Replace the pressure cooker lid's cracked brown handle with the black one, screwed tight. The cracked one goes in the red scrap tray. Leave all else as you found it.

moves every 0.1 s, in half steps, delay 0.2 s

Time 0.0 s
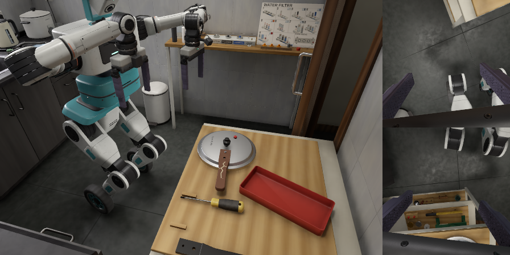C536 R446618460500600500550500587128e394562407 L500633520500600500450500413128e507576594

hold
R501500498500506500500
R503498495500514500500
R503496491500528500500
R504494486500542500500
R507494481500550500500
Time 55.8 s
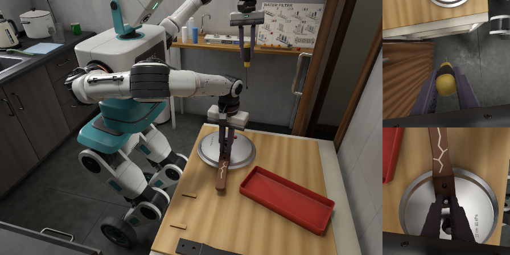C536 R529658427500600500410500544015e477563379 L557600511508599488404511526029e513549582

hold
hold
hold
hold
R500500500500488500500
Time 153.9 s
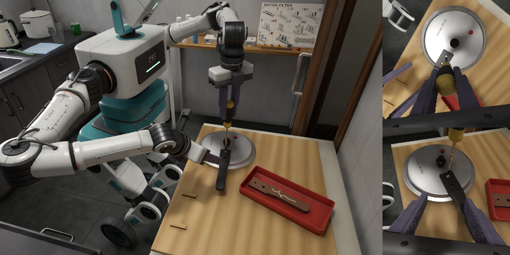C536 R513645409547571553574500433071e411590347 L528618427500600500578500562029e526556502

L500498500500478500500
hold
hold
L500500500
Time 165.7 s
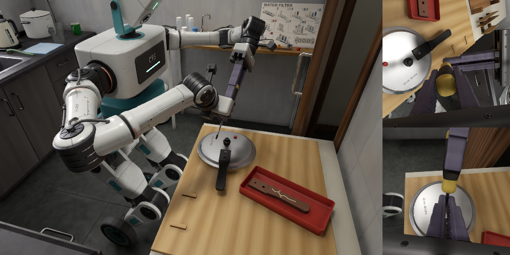C536 R526624433534573559586500450005e442584350 L531611441465572440464431438039e540592549

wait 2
L503496503
L505488511
L513474521500500500503
L519460534
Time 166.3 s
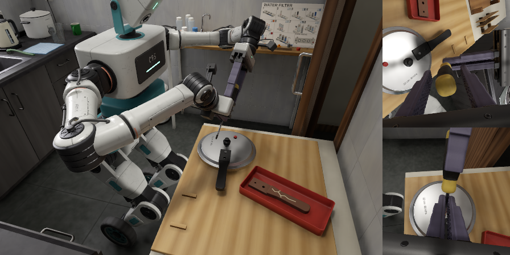C536 R526624433534573558586500450005e442584350 L532610442465572440464431438056e540592550

R498502494499502504500 L523450541500500500510
R495508485499508511500 L523448543
R491516469497518520500 L525450541500500500525
R484524453494530529500 L522456537
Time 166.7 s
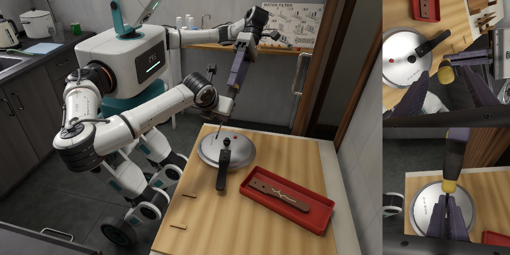C536 R526624433534574558586501449005e442584350 L535602448466572440464431438066e539589553

R480530441490538536500 L517464530500500500514
R479532437489542539500 L513476521
R479532435488544537500e496476501 L506486513
R476532434485544534500
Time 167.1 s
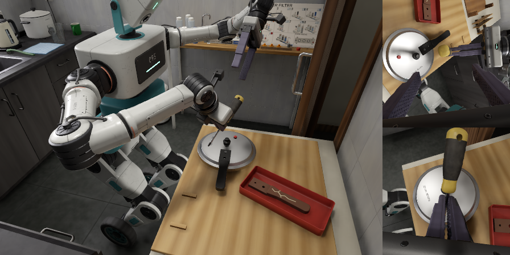C536 R523630421527584546569517429005e441581350 L540592457466572439464430438101e538584556

R478530434484546532500 L500498500
R478532434484548530500
R478530434483548528500
R478530434481548527500
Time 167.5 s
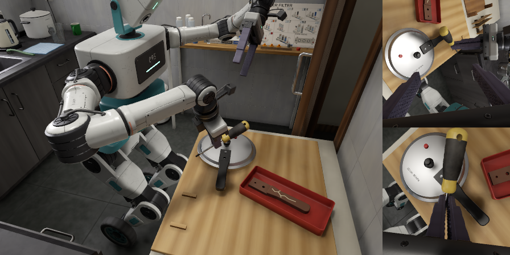C536 R518637407517594529535522409005e441577350 L541591458466572440464430438101e538584556

R477530436480548523500
R477530436479548519500
R479532435480544516500
R480538439484532511500
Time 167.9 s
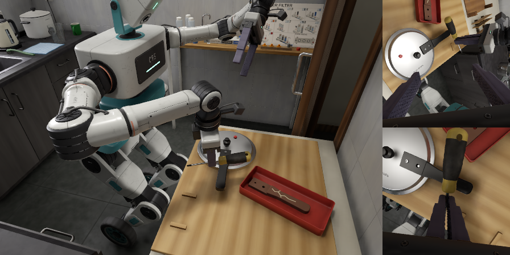C536 R513644393506599511496511401005e441576351 L541591458466572440464431438101e538584556

R483546449490518507500
R487552458494508502500e488512495
R491556469
R495552483
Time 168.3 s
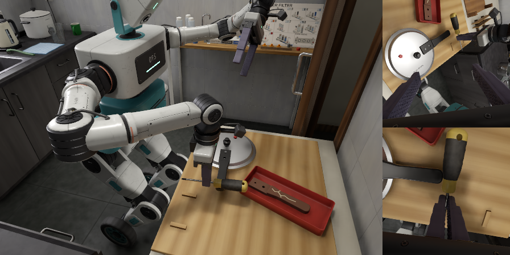C536 R509653380499600500475500403005e440578350 L541591458466572440464431438101e538584556

R498546494
R500536500
R501524502
R500514500
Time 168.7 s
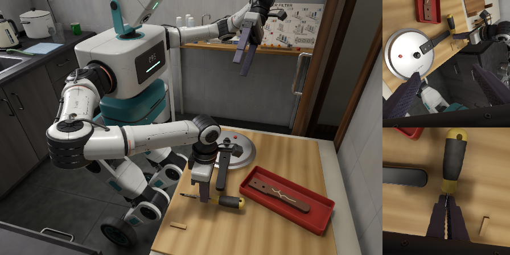C536 R508664377500600500475500403005e439582350 L541591458466572440464431438101e538584556

R500508500
hold
hold
R500500500501500502511
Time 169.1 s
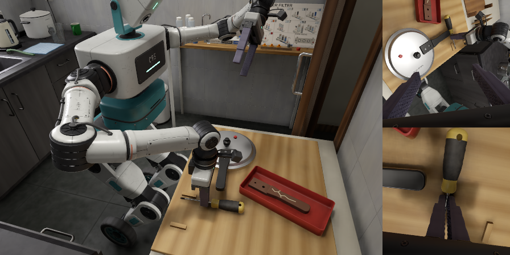C536 R508667377500600500475500403005e439583350 L541591458466572440464431438101e538584556

hold
R500500500500500500500
hold
R500494500
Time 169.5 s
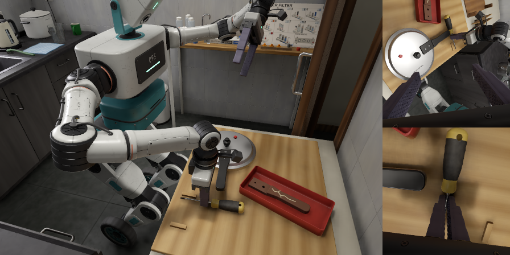C536 R508667377500600500475500403016e440583350 L541591458466572440464431438101e538584556

R500484500
R501468502
R499450502
R492438509500500500520
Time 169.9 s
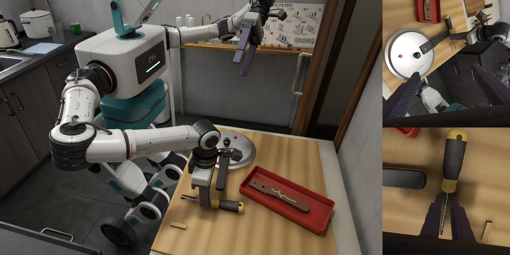C536 R508665377500600500475500403016e439582350 L541591458466572440464431438101e538584556

R485438519
R479438529500500500540e490472501
R474440537501500502540
R470444540501500502540
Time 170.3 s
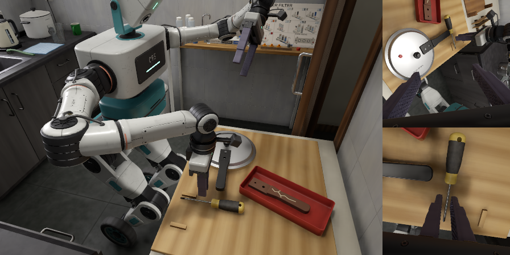C536 R505651380500600500475500403026e437577349 L541591458466572440464430438101e538584556

R470446540500500500533
R475454535500500500523
R482466524
R489482514
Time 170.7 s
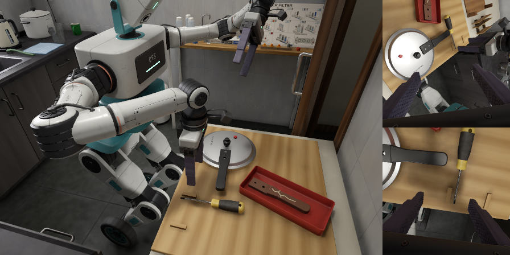C536 R500640388501600499475500403089e435573350 L541591458466572440464430438101e538584556

hold
hold
R500500500
hold
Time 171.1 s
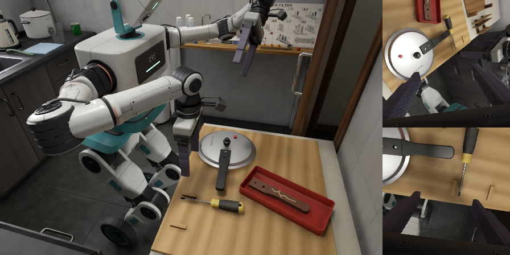C536 R497635391500600499475500403099e435572350 L541591458466572440464431438101e538584556

hold
hold
hold
hold
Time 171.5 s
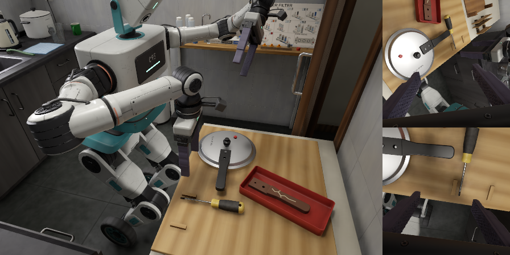C536 R497635391500600500475500403099e435572350 L541591458466572440464431438101e538584556

hold
hold
hold
hold
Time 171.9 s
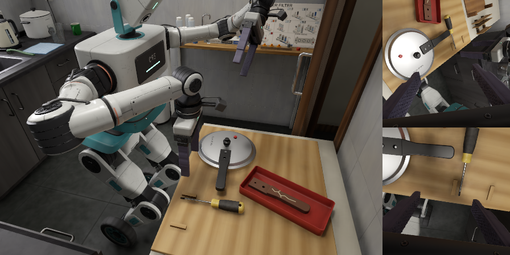C536 R497635391500600500475500403099e435572350 L541591458466572440464431438101e538584556

done
